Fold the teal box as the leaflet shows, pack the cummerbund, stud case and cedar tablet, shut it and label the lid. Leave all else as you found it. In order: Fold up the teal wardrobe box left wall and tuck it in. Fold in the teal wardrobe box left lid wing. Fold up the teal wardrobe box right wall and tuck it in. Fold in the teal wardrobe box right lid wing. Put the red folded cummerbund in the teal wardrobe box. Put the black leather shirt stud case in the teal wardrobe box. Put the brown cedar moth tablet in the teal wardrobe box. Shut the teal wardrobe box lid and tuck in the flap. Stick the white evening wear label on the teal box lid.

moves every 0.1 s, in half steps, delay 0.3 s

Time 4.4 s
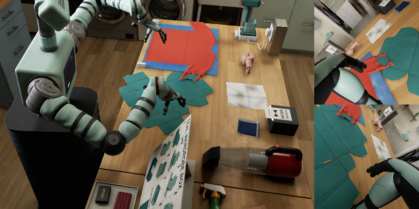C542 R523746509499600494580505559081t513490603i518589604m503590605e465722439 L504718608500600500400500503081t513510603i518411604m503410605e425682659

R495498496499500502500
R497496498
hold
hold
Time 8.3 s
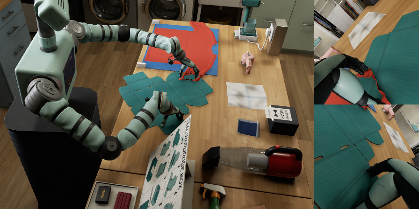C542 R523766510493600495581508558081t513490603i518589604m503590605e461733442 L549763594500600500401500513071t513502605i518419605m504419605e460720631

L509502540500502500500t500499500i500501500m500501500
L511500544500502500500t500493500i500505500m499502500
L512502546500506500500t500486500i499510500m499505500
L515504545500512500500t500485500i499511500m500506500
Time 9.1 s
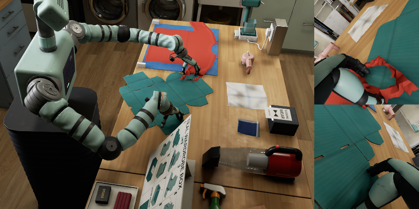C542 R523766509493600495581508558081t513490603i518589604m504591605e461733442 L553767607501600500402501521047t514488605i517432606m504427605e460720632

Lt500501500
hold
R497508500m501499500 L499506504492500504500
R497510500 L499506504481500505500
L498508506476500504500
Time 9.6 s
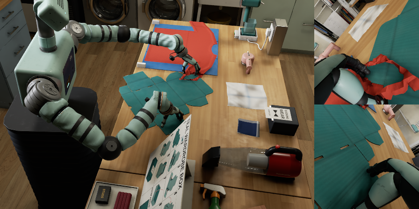C542 R523766510494600496581508558081t513490603i518589604m503590606e461733442 L554767608502600499402502521051t513493605i518431606m504428605e460720632

L498510506475500503500
R489508491496502505500 L498510503482500504500
R478508480496504505500
R471508475498504506500
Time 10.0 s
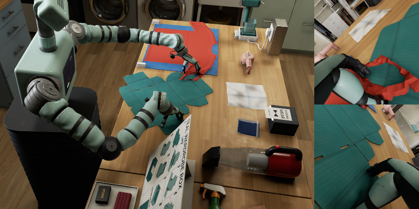C542 R523766510494600496581508558081t513490603i518589604m503590605e461733442 L554767608500599485402503521050t513492605i518431606m504428604e459722632

R471506472498504506500m500490503
R470506471498506506500m499487504
R470506471498506506500m499485504
R471506472496506505500m499484504
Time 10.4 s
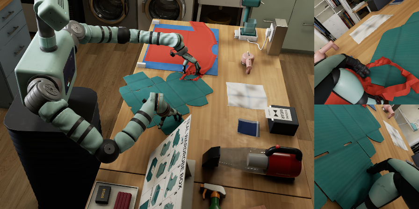C542 R519766506493600496583508556081t513490603i518589604m505599603e458734437 L554767608500598479402505521050t513492605i518431606m504429604e459722631

R471506472496506505500m499483503
R470506471498506506500m498482503
R470508471498506506500m499483503
R471508472498506506500m499484502
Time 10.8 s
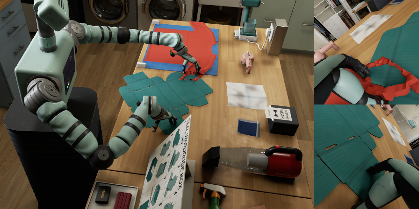C542 R513766501494600496585508552081t513490603i518589604m505596604e453735430 L554767608500598479402505521050t513492605i518431606m504429604e459722631

R471508472498506506500m499484502e479504481
R478508480
hold
hold
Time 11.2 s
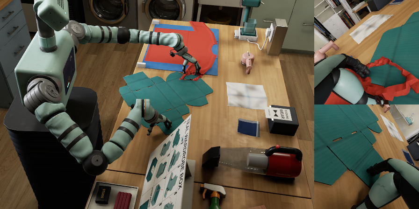C542 R507766495494600497587507549081t513490603i518589604m504590605e448735424 L554767608500598479402505521050t513492605i518431606m504429604e459722631

Rm500489502
Rm500490502 L497506500
L497492500t500503500i500497500m499499502
Rm500491502 L497472500t500509501i500490501m499492502
L511468506509498502500t500514500i500487501m500486501
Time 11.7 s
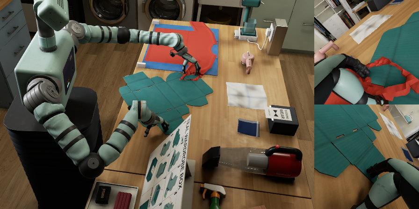C542 R505766494493600497587507548081t513490603i518589604m503587605e447735424 L554767608500598479402505521050t513492605i518431606m504429604e459722631

Rm500493502 L526478513518494499500t500512499i500488499m500487500
L530486516524494499500i500493499
Rm500494502 L530490516525494497500
Rm500495502 L521504512518494496500
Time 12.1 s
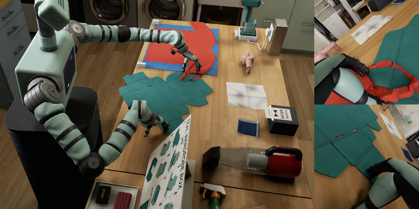C542 R505766494493600497587507548081t513489603i518589604m503586605e447735424 L556763610500599484402503520073t513504605i518419606m503419606e462719630

L510520503510498497500
Rm500496502 L502518501
L498506499
Rm500497502
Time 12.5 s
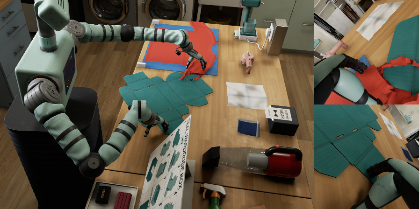C542 R505766494493600497587507548081t513489603i518589604m503587606e447735423 L562764614502600499401502516081t513508604i518414605m503414606e466717625

hold
hold
R498510496m500498501
hold
Rm500499501
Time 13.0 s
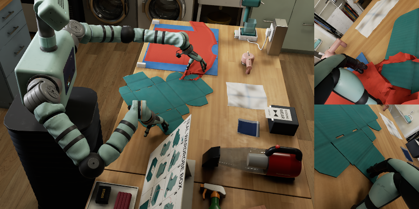C542 R505766494493600497587507548081t513489603i518589604m503587606e447735423 L562766614502600500401502517081t513508604i518414605m503414606e466718625

hold
Rm500500501
hold
Rm500501501
hold
Rm500501500 L500502497
Rm500502500 L500506497
L498506499
Rm499502501 L498506499
L498508499t500499500
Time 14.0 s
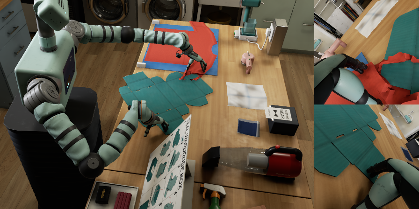C542 R505766493493600497587508548081t513489603i518589604m504588605e447735423 L562766614502600500401502517081t513508604i518414605m503414606e466718625

Rm499502501 Lt500494501i500504500m500504500
L499506502t501493501
Li500504500m500505500
L500506500t500493501i500504500m500505500
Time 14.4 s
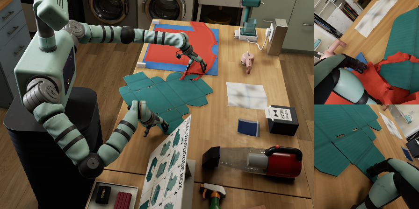C542 R505766493493600497587508548081t513489603i518589604m504589605e447735423 L562767613502600500401502517081t512508604i518415606m503414605e466718624

Li500505500m500505500
Lt500494500m500505500
Rm499502501 Li500504500m500505500
L500508500t501494500i500505500m500505500
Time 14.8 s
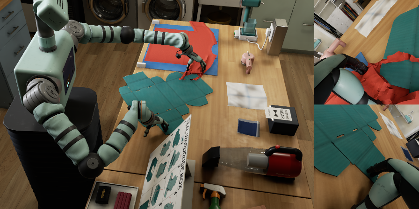C542 R505766493493600497587508548081t513489603i518589604m504589605e447735423 L562766613502600500401502517072t512504604i518421605m503419605e466718624

Rm499503500 Lt501493501i500505500m500506501
Rm499503500 L500506500t501492501i500505500
Li500505500m500505500
Li500505500m500505500
Li500505500m500505500
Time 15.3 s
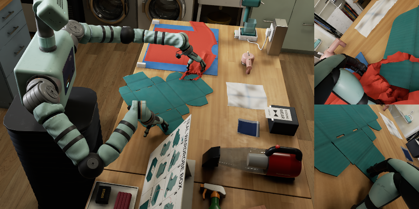C542 R505766493493600497587508548081t513489603i518589604m503589605e447735423 L562766613502600500401502517063t512501604i517427605m503424605e466718624

Li500505500m500505500
Li500505500m500505500
Lt500498500i500505500m500505500
Rm499503501 Lt500499500i500505500m500505500
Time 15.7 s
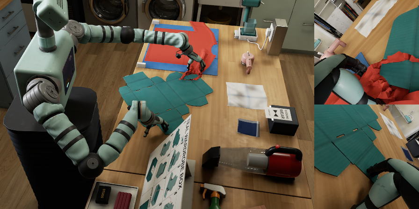C542 R505766493493600497587508548081t513489603i518589604m503589605e447735424 L562766613502600500401502517055t512499604i517432605m503429605e466718624

Li500505500m500505500
Li500505500m500505500
Rm499504500 Li500505500m500505500
Li500505500m500505500
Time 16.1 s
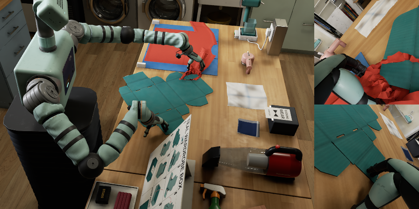C542 R505766493493600497587508548081t513489603i518589604m503589605e447735423 L562766613502600500401502517050t512499604i517438605m503435605e466718624

Li500506500m500505500
Li500506500m500505500
Rm499504500 Li501506500m500504500
Li501506500m500504500
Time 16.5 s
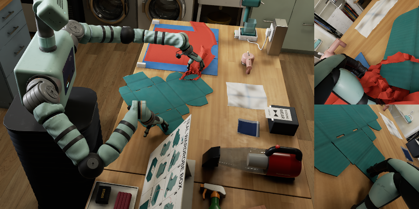C542 R505766493493600497587507548081t513489603i518589604m503589605e447735423 L562766613502600500401502517045t512499604i517443606m503441605e466718624

Li500506499m500504500
Li500506499m500504500
Li500506500m500504500
Lm500504500
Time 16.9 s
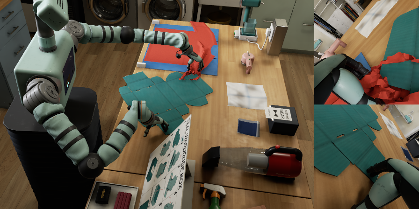C542 R505766493493600497587508548081t513489603i518589604m503589605e447735423 L562766613502600500401502517039t512499604i518449606m503446605e466718624

Li500505500m500504500
Rm499505500 Li500506499m500504500
Li500506498m500504500
Li500505498m500504500
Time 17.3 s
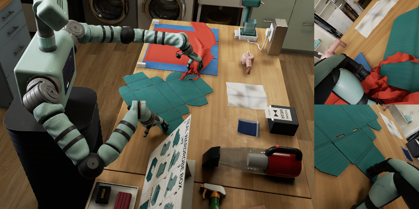C542 R505766493493600497587508548081t513489603i518589604m503589605e447735423 L562766613502600500401502517033t512498604i518455606m503451605e466718624

Li500503499m500504500
Lm500504501
Lm500504501
Lm500504500
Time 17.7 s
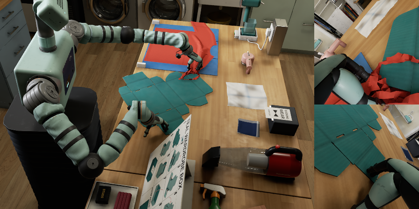C542 R505766493493600497587508548081t513489603i518589604m504590605e447735423 L562766613502600500401502517027t512498604i518461604m503456605e466718624

Lt501485500i499504499m500501499
Lt502473497i498511495m501504497
Lt503461492i497518490m501508495
L500506500500498500500t503465490i497515490m501510496
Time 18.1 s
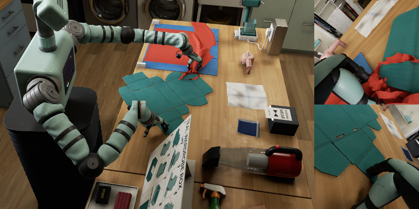C542 R505766493493600497587508548081t513489603i518589604m504590605e447735423 L562766613502600500401502517024t512498604i518461604m503462604e466718624

hold
Lt502472491m501505498
Lt502471490
hold
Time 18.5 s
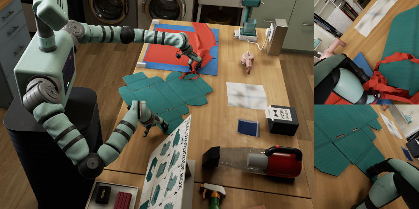C542 R505766493493600497587508548081t513489603i518589604m503590605e447735423 L561767613501600500401501516001t514481604i517467602m504468602e466718624

Lt502471489i497514491
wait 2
L508496512503502492500
L513488526508502486500
L514486534511500483500
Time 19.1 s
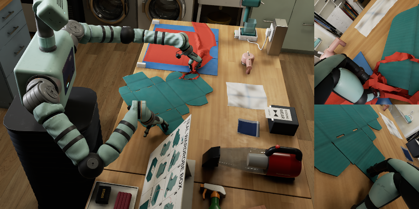C542 R505766493493600497587508548081t513489603i518589604m503590605e447735423 L561767613501600500401501516000t514480604i517466602m504467603e466718624

Rm499505499 L513488536511498483500
L510490539511498483500
Rm499504500 L509490543512498482500
L508494547512498484500t499472489
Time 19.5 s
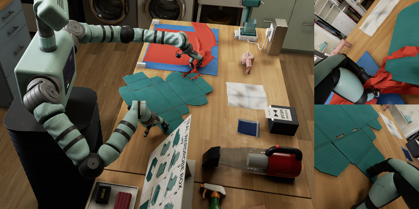C542 R505766493493600497587507548081t513489603i518589604m504590605e447735423 L564765619511599506402510517000t515479604i517465603m504467603e464718627

Rm499499501 L507496549511496486500
Rm500495502 L505498539507496491500t494473490
Rm501493502
R496502502498500503500m502493502
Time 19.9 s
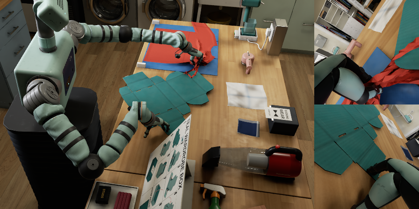C542 R505766492493600497587508548081t513489603i518589604m502599603e447736423 L567763625523596514404520517000t523477603i517465603m504470601e462719630

Rm503494502 Li497516490
Rm503493502
Rm503492502
Rm503491502
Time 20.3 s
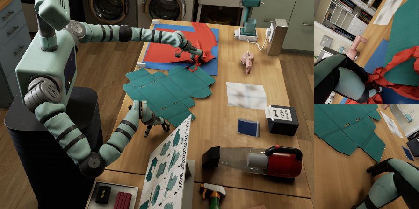C542 R505767494492600496588509547081t513489603i518589604m501594604e447735424 L568764630525595517404523516000t523476603i517465603m505470601e461719631

Rm502491502 L497496498
Rm502491502
R496504499499500504500m502491502
hold
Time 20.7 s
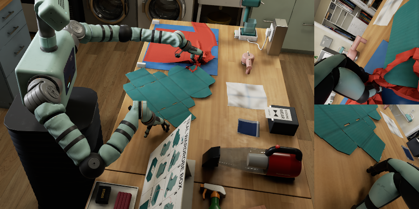C542 R505767493493600496588509547081t513489603i518589604m503592605e447735424 L568763630525595517404523516000t523476603i517464603m505470601e461719631

hold
R497472498m501492502 L493504479495502506500
R500444503500498503500 L489508463493502512500
R518456529501488498500m499502500 L488506460492502514500
R532484556504478495500m499506499 L487504462489502514500
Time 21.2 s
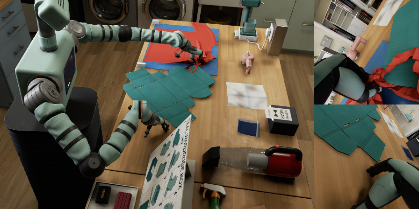C542 R505766493492600496588509547081t513490603i518589604m505587606e448734423 L567764629525596516404522516000t523476603i517464603m505470601e461719630

R541494568505474494500 L488502460488502516500
R543496572506474492500 L489500459488502516500
R543498572506474492500m499502499 L489498459487502513500
R538498565506474492500 L491496460489502511500
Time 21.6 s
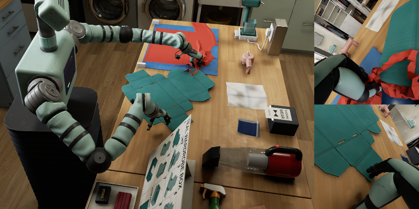C542 R511759502494600497582507557081t513490603i518589604m504587606e456732431 L565766620514599508402513516000t523476603i517464603m505470601e463719627

R520498539505484494500 L493496474494500508500
R506496512 L495496491498500503500
hold
hold
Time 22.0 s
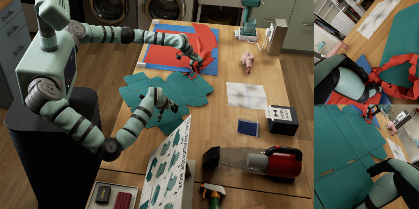C542 R520759517499600500570501572081t513489603i518589604m503590605e462732442 L563766611505600500402505517000t523476603i517465603m505470601e465719625

hold
hold
L497496500
R497498498
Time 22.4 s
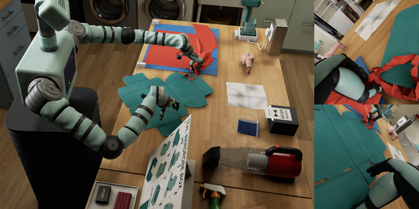C542 R520759517500600501569500572081t513489603i518589604m503590605e462732443 L563766611504600499401504517000t523476603i517465603m505470601e466719624

R497498498
L496496499
hold
hold
R526496531500508500500
